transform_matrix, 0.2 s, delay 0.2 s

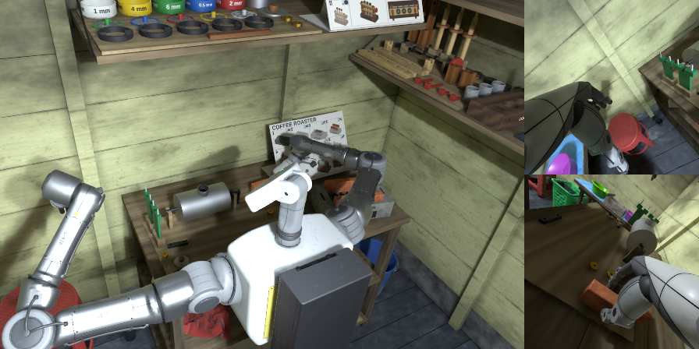R 630 -369 63, 0 0 -100, 1 100 0, 36, tips 14 25 134, 25 77 135, 7 77 136, -11 43 71. L 483 469 321, 0 0 -100, -100 0 0, 104, tips 9 10 133, 25 -112 135, 7 -113 135, -11 -113 131. Base. Camera -594 501 1202, 69 -43 -58, -49 -87 7
right matrix: -1.000 0.010 0.000 0.630 0.010 1.000 -0.003 -0.369 0.000 -0.003 -1.000 0.063; gripper: 0.036; thumb: 0.014 0.025 0.134; index: 0.025 0.077 0.135; middle: 0.007 0.077 0.136; ring: -0.011 0.043 0.071
left matrix: 0.000 -1.000 -0.002 0.483 -1.000 0.000 -0.001 0.469 0.001 0.002 -1.000 0.321; gripper: 0.104; thumb: 0.009 0.010 0.133; index: 0.025 -0.112 0.135; middle: 0.007 -0.113 0.135; ring: -0.011 -0.113 0.131
base: 0.000 0.000 0.000

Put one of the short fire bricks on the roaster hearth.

right matrix: -1.000 0.010 0.000 0.629 0.010 1.000 -0.003 -0.369 0.000 -0.003 -1.000 0.064; gripper: 0.026; thumb: 0.015 0.030 0.134; index: 0.025 0.072 0.135; middle: 0.007 0.071 0.135; ring: -0.011 0.043 0.072
